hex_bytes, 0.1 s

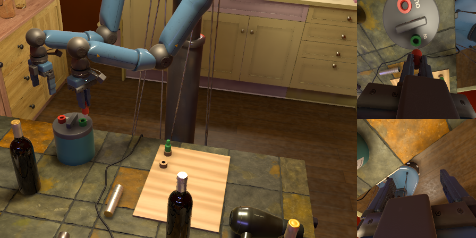R -522 887 1442, 0 100 0, -82 0 57, 94. L -305 817 1227, 1 100 0, 60 0 80, 14. Base. Camera 1072, 3 58 82, 100 -5 0

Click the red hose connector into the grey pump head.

8008008008008008000008FE781806800800800FFF800800800
